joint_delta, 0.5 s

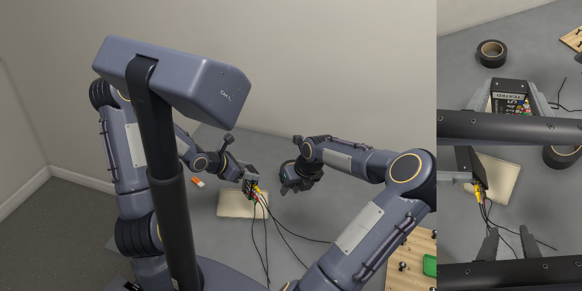R joints 6 42 38 101 -38 45 0, 466 -1 197, 10 34 -93, 78 -61 -14, 33. L joints 22 27 16 129 -41 -21 -6, 491 147 187, 68 -46 -58, -54 -84 3, 55. Torso joints 559. Base. Camera -306 -289 1030, 64 45 -63, 54 -84 -5

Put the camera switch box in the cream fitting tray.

R489298391660335430579500 L164552273334607827446490 B500500500
